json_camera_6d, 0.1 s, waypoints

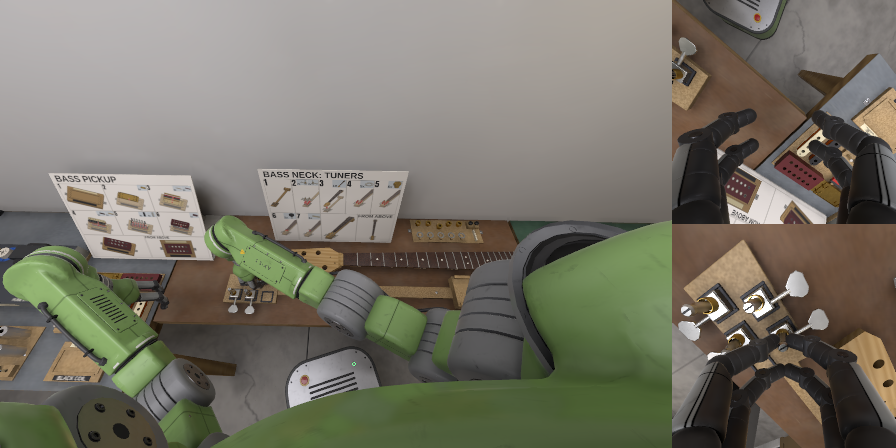R -231 164 752, 3 54 84, 52 -73 45, 4, tips 18 -11 146, 18 9 146, -18 5 145, -18 -5 145. L -493 222 629, 0 54 84, -78 53 -34, 57, tips 18 37 146, 18 -37 146, -18 -36 146, -18 37 146. Base. Head -16 57. Camera 782, 0 -54 -84
{"right": {"position": [-0.231, 0.164, 0.752], "rotation": [-0.852, -0.424, 0.307, 0.523, -0.726, 0.447], "gripper": 0.004, "thumb": [0.018, -0.011, 0.146], "index": [0.018, 0.009, 0.146], "middle": [-0.018, 0.005, 0.145], "ring": [-0.018, -0.005, 0.145]}, "left": {"position": [-0.493, 0.222, 0.629], "rotation": [0.627, 0.654, -0.424, -0.779, 0.526, -0.340], "gripper": 0.057, "thumb": [0.018, 0.037, 0.146], "index": [0.018, -0.037, 0.146], "middle": [-0.018, -0.036, 0.146], "ring": [-0.018, 0.037, 0.146]}, "base": [0.000, 0.000, 0.000], "head": [-0.279, 0.995]}

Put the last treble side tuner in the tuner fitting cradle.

{"right": {"position": [-0.231, 0.166, 0.753], "rotation": [-0.852, -0.426, 0.304, 0.522, -0.726, 0.448], "gripper": 0.000, "thumb": [0.018, -0.012, 0.146], "index": [0.018, 0.010, 0.146], "middle": [-0.018, 0.006, 0.145], "ring": [-0.018, -0.006, 0.145]}, "left": {"position": [-0.493, 0.221, 0.629], "rotation": [0.627, 0.654, -0.424, -0.779, 0.526, -0.341], "gripper": 0.058, "thumb": [0.018, 0.037, 0.146], "index": [0.018, -0.037, 0.146], "middle": [-0.018, -0.037, 0.146], "ring": [-0.018, 0.037, 0.146]}, "base": [0.001, 0.000, 0.000], "head": [-0.279, 0.995]}
